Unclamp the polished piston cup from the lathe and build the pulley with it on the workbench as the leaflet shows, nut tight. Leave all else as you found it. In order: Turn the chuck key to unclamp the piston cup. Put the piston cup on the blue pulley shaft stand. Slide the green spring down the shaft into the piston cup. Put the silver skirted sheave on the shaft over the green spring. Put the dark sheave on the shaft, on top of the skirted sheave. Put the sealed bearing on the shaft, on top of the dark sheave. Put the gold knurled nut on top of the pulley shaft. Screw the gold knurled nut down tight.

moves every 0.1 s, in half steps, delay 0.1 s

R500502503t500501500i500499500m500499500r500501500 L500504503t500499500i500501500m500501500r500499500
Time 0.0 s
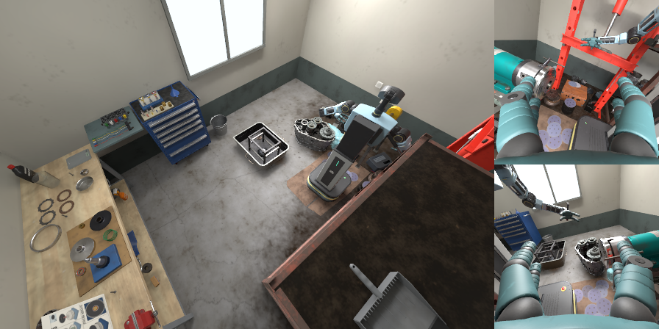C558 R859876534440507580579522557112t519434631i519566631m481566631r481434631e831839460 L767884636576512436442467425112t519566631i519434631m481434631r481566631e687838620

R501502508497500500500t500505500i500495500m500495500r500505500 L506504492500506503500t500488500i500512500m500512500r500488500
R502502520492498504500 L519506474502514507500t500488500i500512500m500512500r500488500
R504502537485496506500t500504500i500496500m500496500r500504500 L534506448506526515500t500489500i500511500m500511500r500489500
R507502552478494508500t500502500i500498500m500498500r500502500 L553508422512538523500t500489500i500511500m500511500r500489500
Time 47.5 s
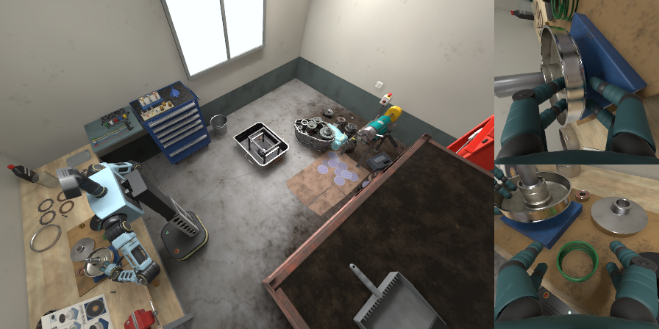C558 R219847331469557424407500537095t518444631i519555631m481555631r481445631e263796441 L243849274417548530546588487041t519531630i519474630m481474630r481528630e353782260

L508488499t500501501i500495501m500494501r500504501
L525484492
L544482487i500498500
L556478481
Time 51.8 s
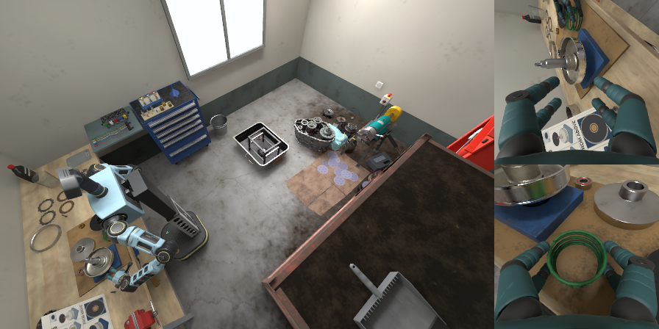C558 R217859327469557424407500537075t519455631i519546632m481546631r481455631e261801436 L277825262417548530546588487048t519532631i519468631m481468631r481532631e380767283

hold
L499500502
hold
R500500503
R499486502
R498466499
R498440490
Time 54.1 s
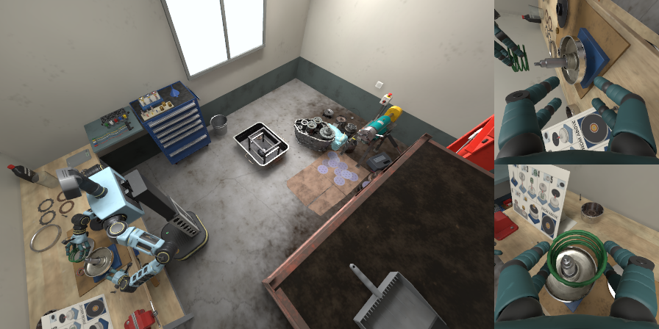C558 R224803284483558420402500521075t519455631i519546632m481546631r481455631e249813390 L276825261417548530546588487048t519532631i519468631m481468631r481532631e380767283

hold
hold
hold
hold
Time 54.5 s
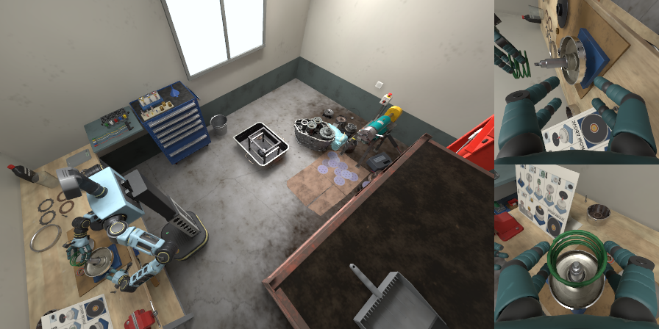C558 R226803282484557420402500519075t519455631i519546632m481546631r481455631e250813388 L276825262417548530546588487048t519532631i519468631m481468631r481532631e380767283

R502514501500498503500
R501528498
R501552498
R500572500e499504533
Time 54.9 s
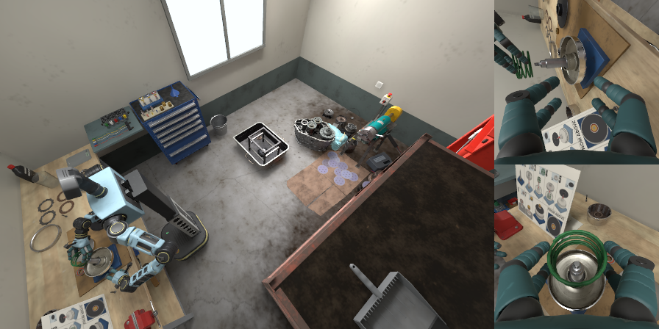C558 R226807281484558420402499518075t519455631i519546632m481546631r481455631e250813390 L276825262417548530546588487048t519532631i519468631m481468631r481532631e380767283

R500586503e500504538
R502592504e500502538
R501594506e502502535
R501592506e502500530
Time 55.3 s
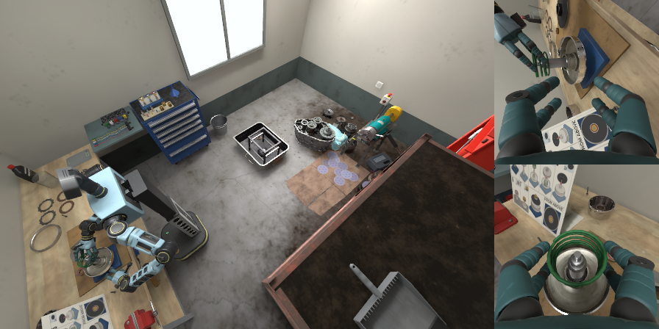C558 R226821281484558420402499518075t519455631i519546632m481546631r481455631e250814396 L276825262417548530546588487048t519532631i519468631m481468631r481532631e380767283

R499584504e502500522
R499572504e500500516
R500564503e501500511
R500556503e501500508
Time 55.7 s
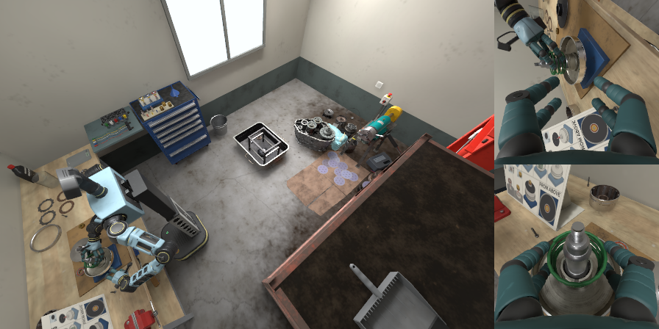C558 R226833281484557420402499518075t519455631i519546632m481546631r481455631e250814399 L276825262417548530546588487048t519532631i519468631m481468631r481532631e380767283

R500546503e501500506
R499538504e499500504
R499532504e500500503
R499526504e499500502
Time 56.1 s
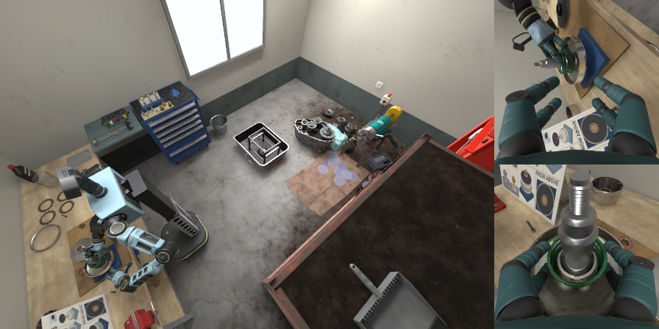C558 R226840281484557420402499518075t519455631i519546632m481546631r481455631e250814400 L276825262417548530546588487048t519532631i519468631m481468631r481532631e380767283

R500524503
R500522503
hold
hold
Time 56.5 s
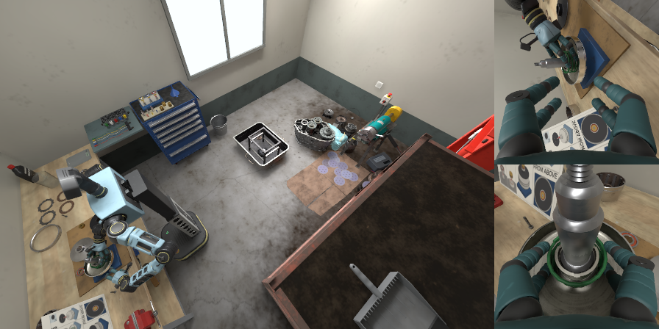C558 R226844281484557420402499518075t519455631i519546632m481546631r481455631e250814400 L276825262417548530546588487048t519532631i519468631m481468631r481532631e380767283

R500502503
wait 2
Rt500511500i501481499m501482499r501519499
Rt500504500i500493500m500494500r500506500
Rt500499500i500501500m500501500r500499500
Rt500497500i500503500m500503500r500497500
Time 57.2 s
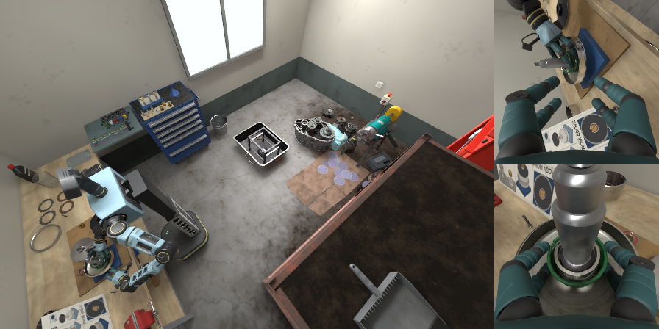C558 R226844281484557420402499518078t519454631i519548631m481547631r481454631e250814400 L276825262417548530546588487048t519532631i519468631m481468631r481532631e380767283

Rt500496500i500503500m500503500r500496500
hold
Ri500501500
Rt500499500m500501500
R499498504t500495500i500505500m500506500r500494500
R502484514t500495500
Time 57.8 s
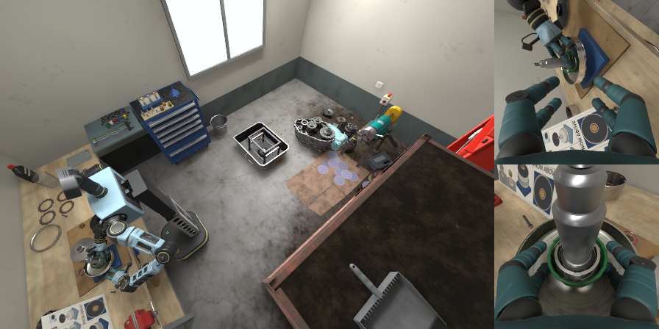C558 R226844281484557420402499518086t519449631i519551631m481551631r481449631e250814400 L276825262417548530546588487048t519532631i519468631m481468631r481532631e380767283

R504468527t500496500
R507452539500502500500
R506444546
R502430545504504498500e506498525
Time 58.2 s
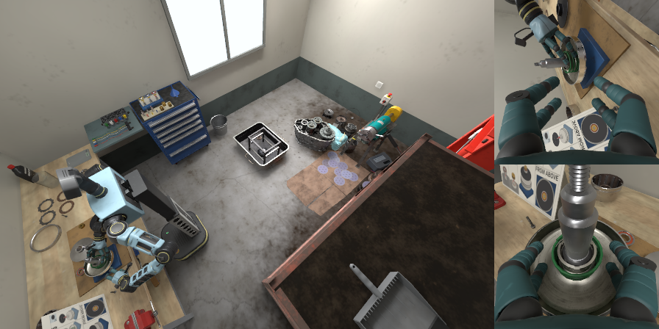C558 R227838286484558420402499519094t519445631i519555631m481555631r481445631e252813404 L276825262417548530546588487048t519532631i519468631m481468631r481532631e380767283

R494418539510504498500t500506500i500495500m500495500r500505500
R480394528515508494500t500512500i500489500m500489500r500511500
R465374518522512492500t500512500i500489500m500489500r500511500
R449362515528518487500t500511500i500489500m500489500r500511500
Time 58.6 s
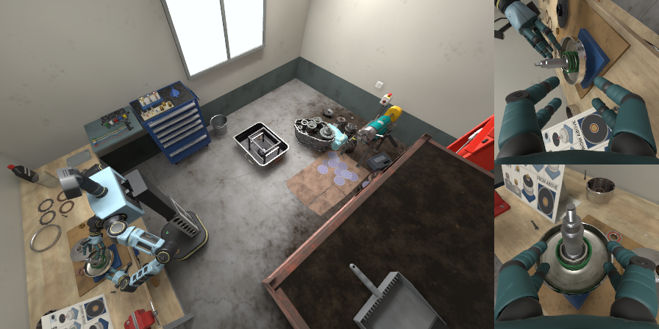C558 R225823291483563424403500522075t519455631i519547632m481547631r481453631e251814403 L276825262417548530546588487048t519532631i519468631m481468631r481532631e380767283

R435370514535522485500t500505500i500490500m500490500r500510500
R414414521541524481500t500505500i500496500m500496500r500504500e439482369
R396468524543526481500i500496500m500496500r500504500e416478397
R385526525543524481500t500503500i500496500m500496500r500504500e419480435
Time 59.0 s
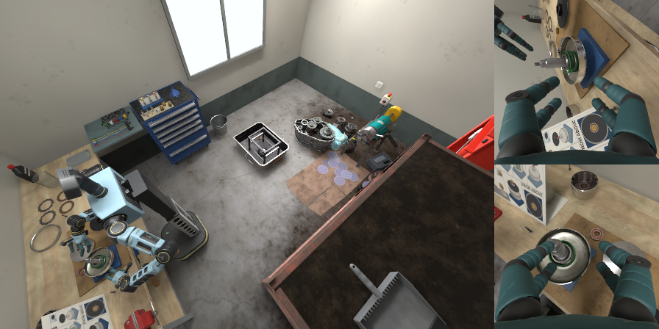C558 R213809293481578441406503534061t519462631i519539632m481539632r481460631e244812384 L276825261417548530546588487048t519532631i519468631m481468631r481532631e380767283

R383566527539524483500t500508499i500487498m500487498r500513498e435484463
R387590525535522485500t500503499i500496499m500496499r500505499
R393602524531520487500t500498500i500502500m500502500r500498500
R396608524530520488500
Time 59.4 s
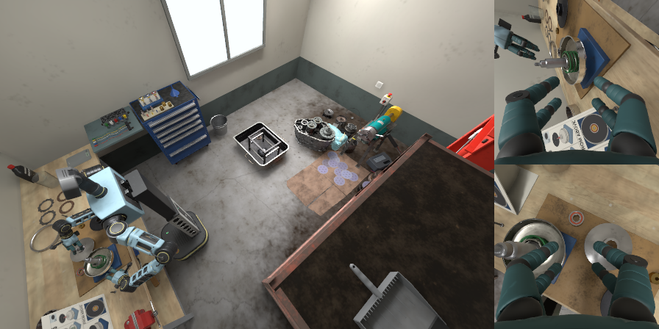C558 R195821297483590460411503546051t519466631i519533631m481533631r481467631e235810378 L276825262417548530546588487048t519532631i519468631m481468631r481532631e380767283

R396608524530518488500
R402602523527518489500
R411590521524516489500
R431570519519512492500
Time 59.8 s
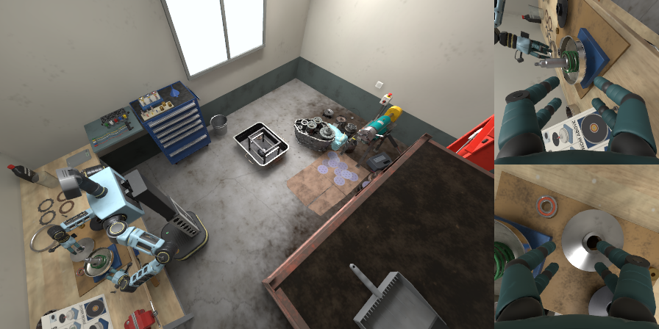C558 R180838301487596476416502554057t519463631i519536631m481537631r481463631e227807375 L276825261417548530546588487048t519532631i519468631m481468631r481532631e380767284

R450552514514508496500
R472530509
hold
R495504503502502501500
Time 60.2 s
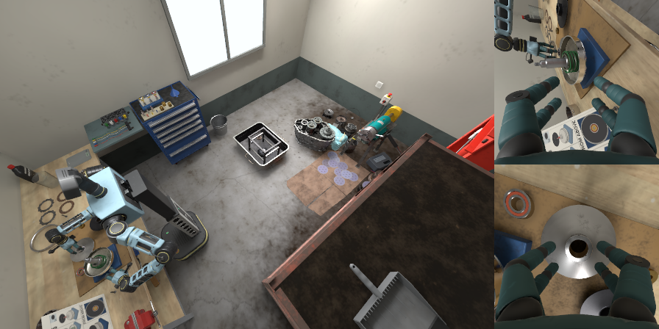C558 R173844302488598483418500557057t519463631i519536631m481537631r481463631e224805373 L276825262417548530546588487048t519532631i519468631m481468631r481532631e380767284

hold
hold
R500500503
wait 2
R499514502
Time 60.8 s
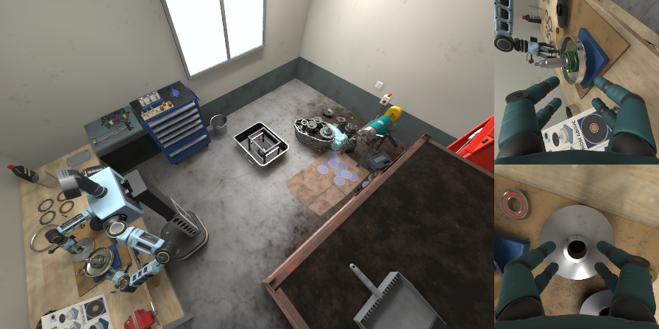C558 R173845302488598483418500558057t519463631i519536631m481537631r481463631e224805373 L276825262417548530546588487048t519532631i519468631m481468631r481532631e380767284

R498528499
R498538499
R498540499
R499536502
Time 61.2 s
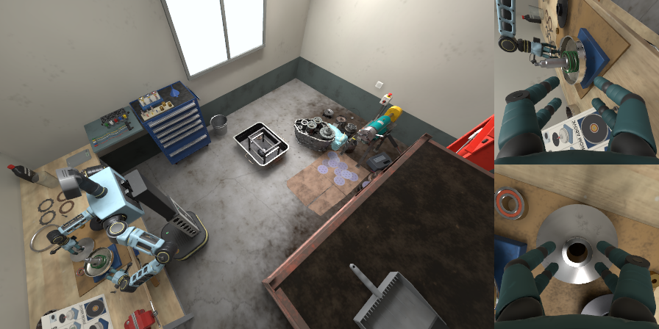C558 R173850302488598483418500558057t519463631i519536631m481537631r481463631e224805373 L276825262417548530546588487048t519532631i519468631m481468631r481532631e380767284

R499532502t500506500i500494500m500494500r500506500
R500522503t500512500i500488500m500488500r500512500
Rt500512500i500488500m500488500r500512500
Rt500511500i500489500m500489500r500511500
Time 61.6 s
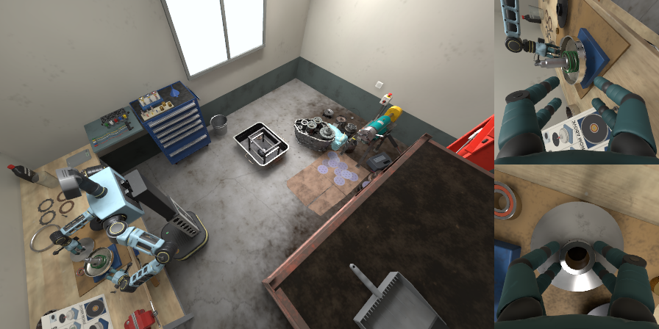C558 R173854302488598483418499558039t519473631i519528632m481529631r481472631e224805373 L276825262417548530546588487048t519532631i519468631m481468631r481532631e380767284

Rt500508498i500485496m500485496r500514496
Rt500522491i500464483m500464483r500535484
Rt500535480i500449464m500449464r500550465
Rt500536479i500448461m500448461r500551462
Rt499535480m500449462
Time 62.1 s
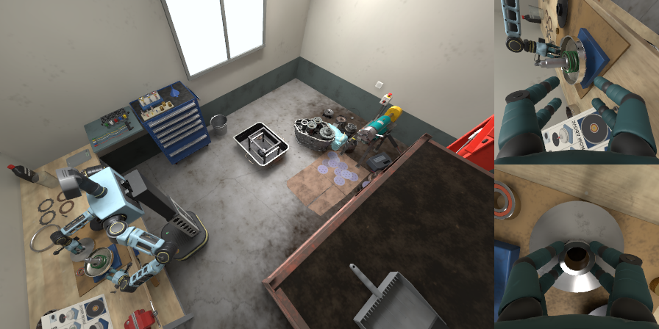C558 R173854302488598484418499558032t520477630i519525631m481525631r481475631e224805373 L276825261417548530546588487048t519532631i519468631m481468631r481532631e380767284

hold
Rt498534481
Rm500449462
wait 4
R499498504
hold
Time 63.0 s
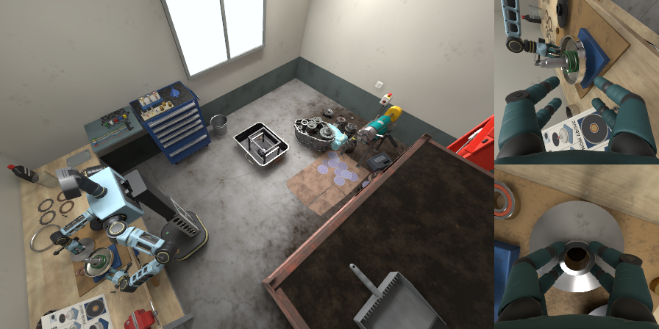C558 R173854302488598484418499558032t519477630i519525631m481525631r481475631e224805373 L276825261417548530546588487048t519532631i519468631m481468631r481532631e380767284

hold
R501480506
R502460504
R510436500497496500500
R519410495497494500500
R537388489497488500500e494492488
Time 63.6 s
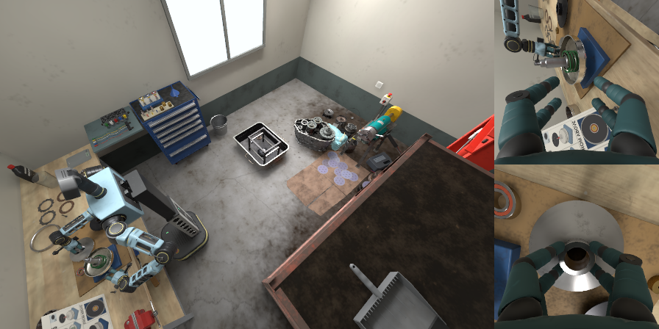C558 R173850302488598484418500557032t519477630i519525631m481525631r481475631e224805373 L275825261418548530546588487048t519532631i519468631m481468631r481532631e380767284

R554358484499482502500e494488482
R563348479499478502500
R567344477499476502500
R567350477498474499500
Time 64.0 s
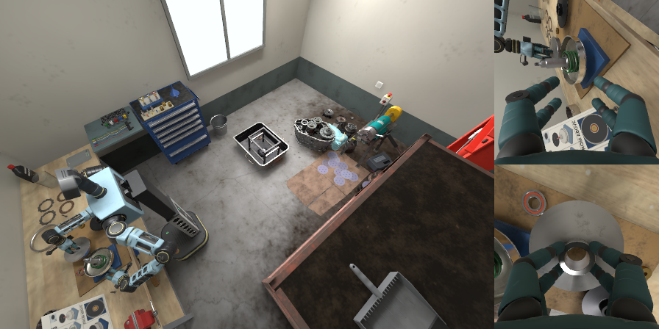C558 R180832299489598482413499550032t519477630i519525631m481525631r481475631e224803370 L276825261417548530546588487048t519532631i519468631m481468631r481532631e380767284

R567348474497474500500e443460475
R570350474497474500500e382434500
R574358478500472500500e353410507
R586378479503468500500e374402496
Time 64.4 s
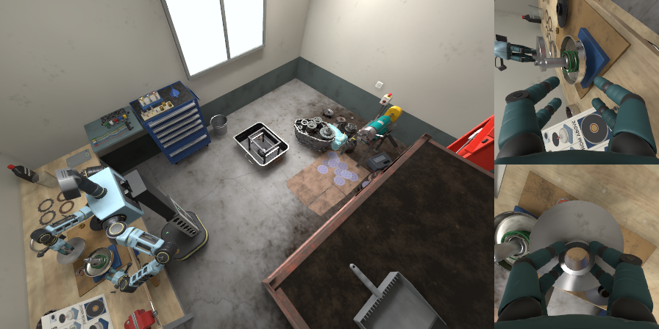C558 R191810293491597479407500537032t519477630i519525631m481525631r481475631e211795367 L276825261417548530546588487048t519532631i519468631m481468631r481532631e380767284

R598398477504464498500e415406478
R616426468501458498500e448418466
R628452459501454498500e469426459
R624474458500454500500e480434461
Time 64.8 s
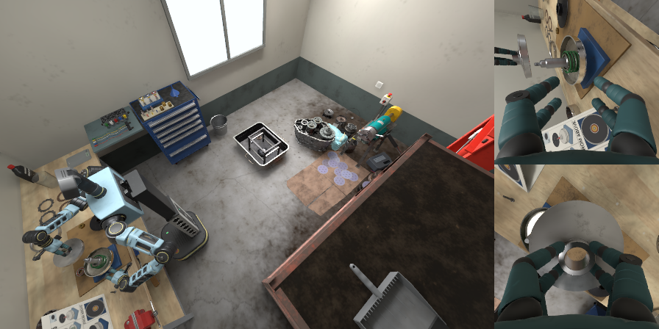C558 R206797288496598480402499518032t519477630i519525631m481525631r481475631e201782363 L276825261417548530546588487048t519532631i519468631m481468631r481532631e380767284

R611488464501460498500e488440464
R585492474498468499500e490448471
R562492483498476499500e490454477
R538490492e493468487
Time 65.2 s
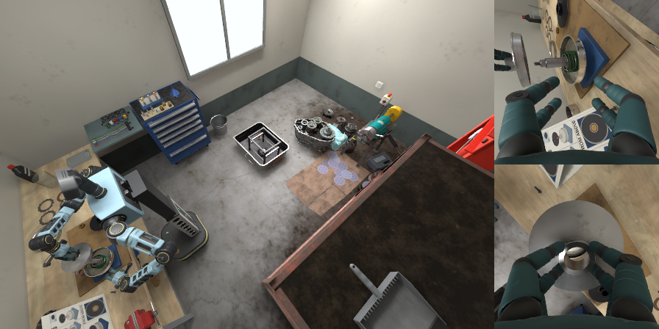C558 R223797282500598480400499497032t519477630i519525631m481525631r481475631e199774359 L276825261417548530546588487048t519532631i519468631m481468631r481532631e380767284

R520486498498492499500e495478491
Re498488496
hold
R503486505
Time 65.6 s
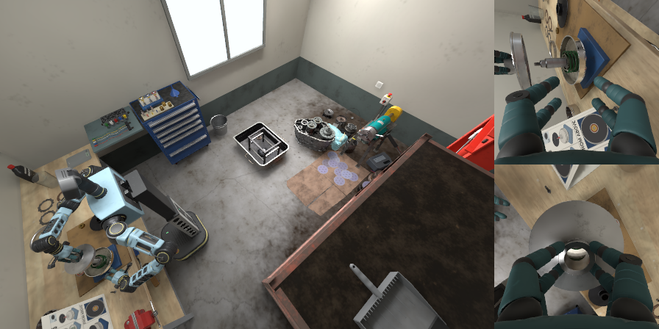C558 R226797280501598480400500492032t519477630i519525631m481525631r481475631e198772358 L276825261417548530546588487048t519532631i519468631m481468631r481532631e380767284

hold
hold
R500504503503500503500
R501522498503500505500
R501540498
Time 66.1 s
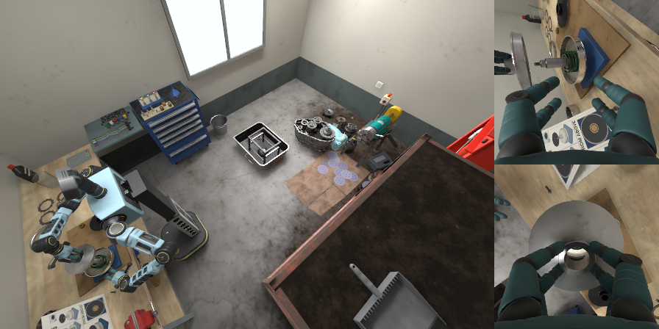C558 R226799280500598481400499492032t519477630i519525631m481525631r481475631e199773357 L276825261417548530546588487048t519532631i519468631m481468631r481532631e380767284

R503548503
R503552505
R502552507
R501544508500500500500
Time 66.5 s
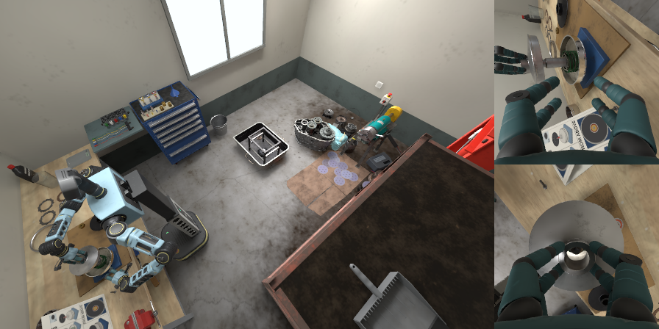C558 R226809279499598481400498492032t519477630i519525631m481525631r481475631e200776359 L276825261417548530546588487048t519532631i519468631m481468631r481532631e380767284

R501534508
R502524507
R502518504e500504503
R502520504e500504503
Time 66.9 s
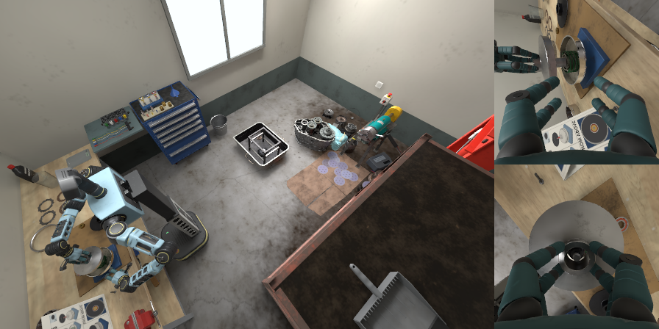C558 R226816280499598482400498492032t519477630i519525631m481525631r481475631e201779360 L276825261417548530546588487048t519532631i519468631m481468631r481532631e380767284

R502526504e502506504
R502536507e505512507
R502542507e507516508
R502546507e508516506
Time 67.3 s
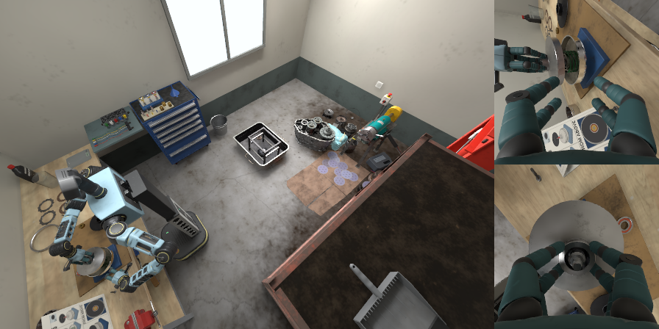C558 R226823280499598482400498492032t519477630i519525631m481525631r481475631e201781361 L276825261417548530546588487048t519532631i519468631m481468631r481532631e380767284

R501542506e508514506
R501536506e506512505
R501534506t500527487i500457475m500457475r500542475e506508502
R502526504t500510497i500483495m500483495r500516495
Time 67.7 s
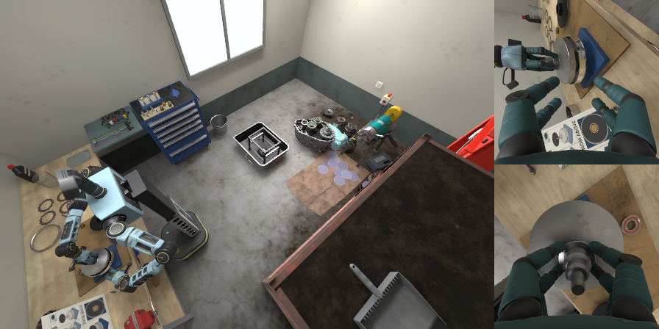C558 R226831279499598482400498492032t519477630i519525631m481525631r481475631e202784363 L276825261417548530546588487048t519532631i519468631m481468631r481532631e380767284

R502520507t500499500i500501500m500501500r500499500
Rt499497500i500503500m500503500r500497500
Rt499495500i500504500m500504500r500495500
R499506504t499488501i500510500m500510500r500489500
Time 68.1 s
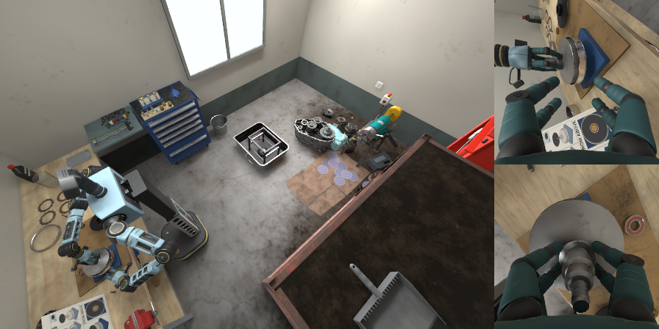C558 R226833280499598481400498492040t519473630i519530631m481529631r481472631e203784363 L276825262417548530546588487048t519532631i519468631m481468631r481532631e380767284

Rt500488501i500510500m500511500
Rt500493501i500507500m500507500
Ri500502500m500502500
R500496503
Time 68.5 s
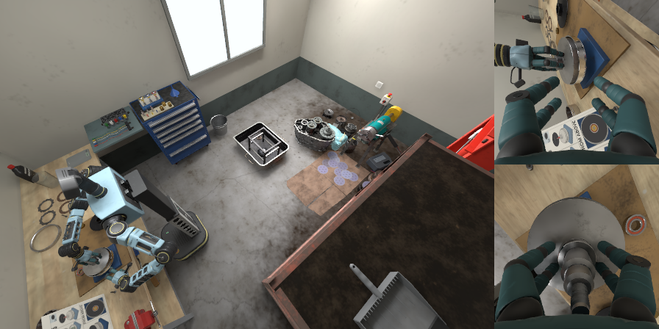C558 R226834280499598481400498492059t519462631i519538631m481538631r481463631e203784363 L276825262417548530546588487048t519532631i519468631m481468631r481532631e380767283

R500478503
R500456503
R500430503
R502410504
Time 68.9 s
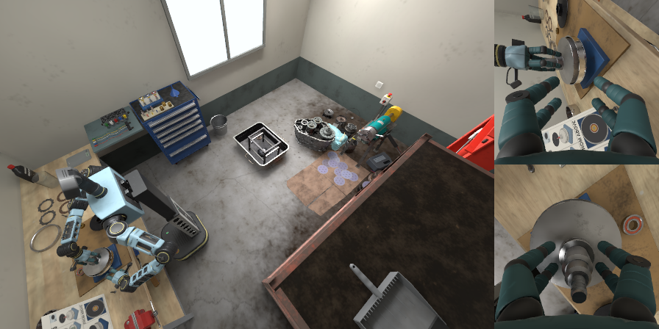C558 R226828280499598481400498492059t519463631i519538631m481538631r481463631e202783362 L276825262417548530546588487048t519532631i519468631m481468631r481532631e380767284

R502400504
R499398507500502500500
R486416530501510498500e478474502
R470440556503522500500e466486529
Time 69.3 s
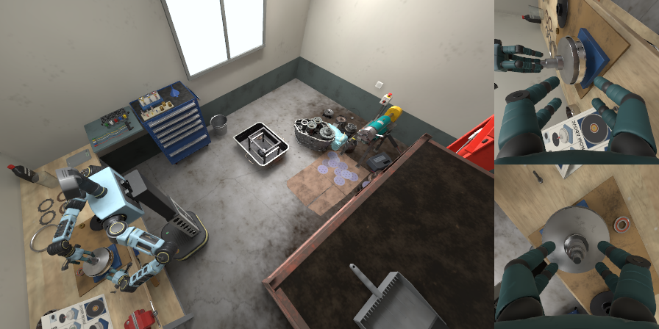C558 R226813281499598481400498494059t519463631i519538631m481538631r481463631e200779361 L276825261417548530546588487048t519532631i519468631m481468631r481532631e380767284

R452472588503534500500
R441494609504542498500e448508589
R434512624504546498500e445506610
R430522628505548497500e452506620
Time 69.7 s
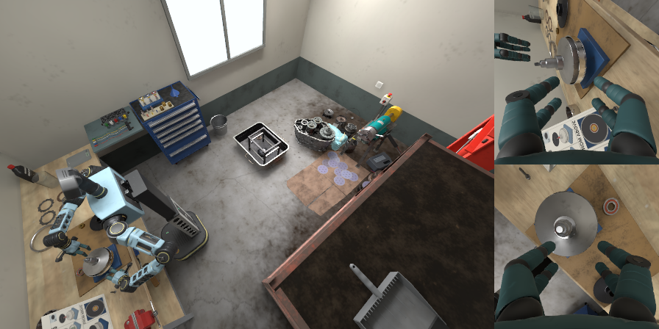C558 R217810295496598483401499513059t519463631i519538631m481538631r481463631e192779373 L276825262417548530546588487048t519532631i519468631m481468631r481532631e380767284

R430532628505548497500e462508626
R432538625505548497500
R434548624504548498500
R436556621504548498500
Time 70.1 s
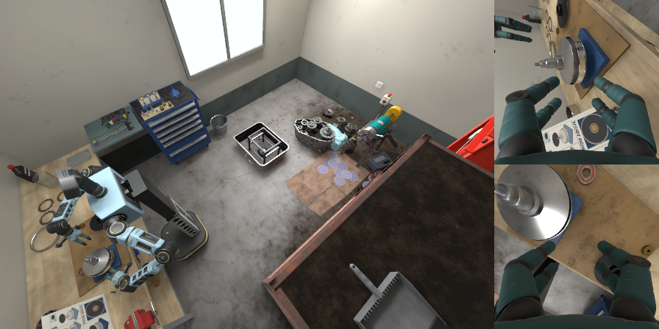C558 R207816314494599485407500538059t519463631i519538631m481538631r481463631e188781393 L276825262417548530546588487048t519532631i519468631m481468631r481532631e380767284

R437566619504546498500
R440574613504544498500
R442580610504542498500
R443584606504540498500
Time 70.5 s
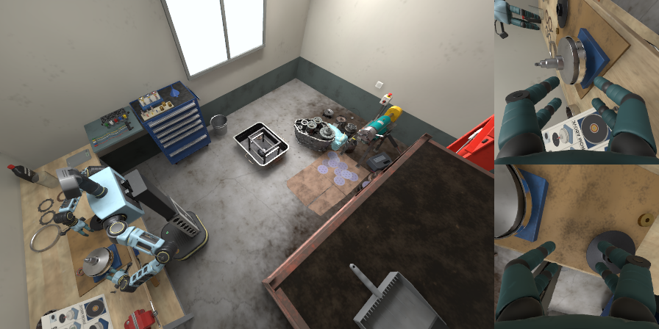C558 R197827332492599489419501559059t519463631i519538631m481538631r481463631e189781413 L276825262417548530546588487048t519532631i519468631m481468631r481532631e380767284

R444586604504540498500
R446586603504538498500
R450578593503536500500
R456568583503530500500
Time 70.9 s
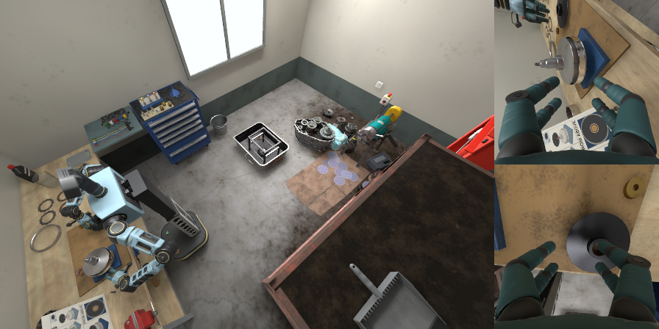C558 R188840347492599492434501575059t519463631i519538631m481538631r481463631e193778428 L276825262417548530546588487048t519532631i519468631m481468631r481532631e380767283

R466554565503524500500
R477538548501518498500
R486522530
hold
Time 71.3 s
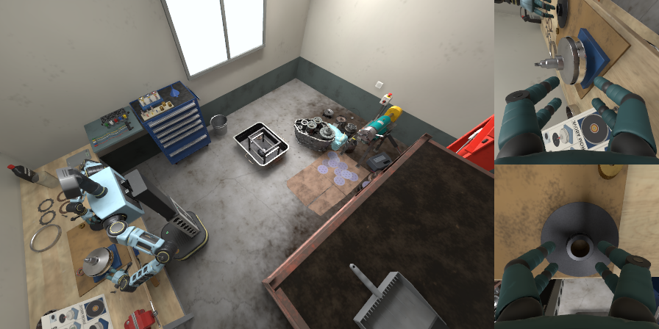C558 R184848356492599494443500582059t519463631i519538631m481538631r481463631e195775434 L276825262417548530546588487048t519532631i519468631m481468631r481532631e380767283

hold
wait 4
R500500500
R501500498
hold
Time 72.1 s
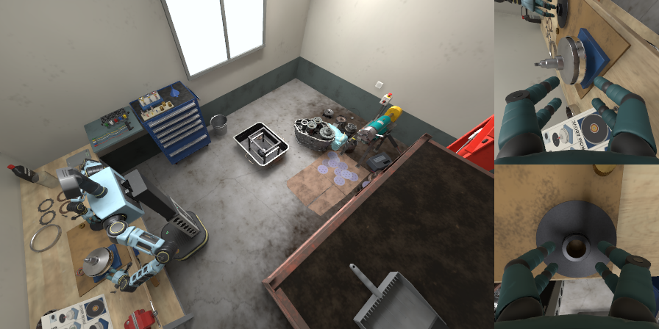C558 R183848357492599494443500582059t519463631i519538631m481538631r481463631e195775434 L276825262417548530546588487048t519532631i519468631m481468631r481532631e380767283

hold
R502500501
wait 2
R502514501
R503528500
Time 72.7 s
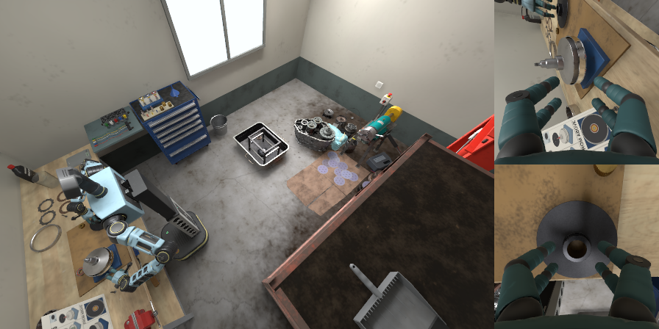C558 R183849356492599494443500582059t519463631i519538631m481538631r481463631e195775434 L276825262417548530546588487048t519532631i519468631m481468631r481532631e380767283

R503538500
R503540500
R503538503
R503532503t500506500i500494500m500494500r500506500
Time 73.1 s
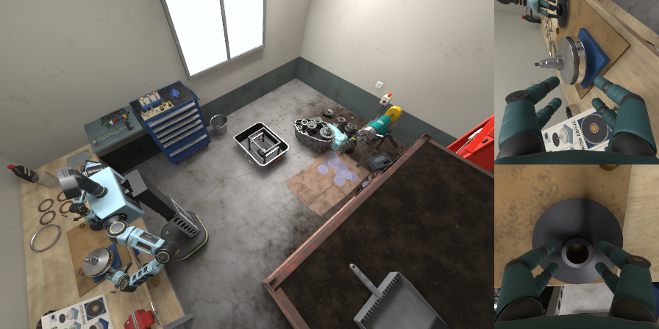C558 R184855356492599494443500582059t519463631i519538631m481538631r481463631e196778432 L276825262417548530546588487048t519532631i519468631m481468631r481532631e380767283

R500522503t500512500i500488500m500488500r500512500
R502512501t500512500i500488500m500488500r500512501
Rt500511500i500488500m500488500r500512500
Rt500508498i500486497m500487497r500512497
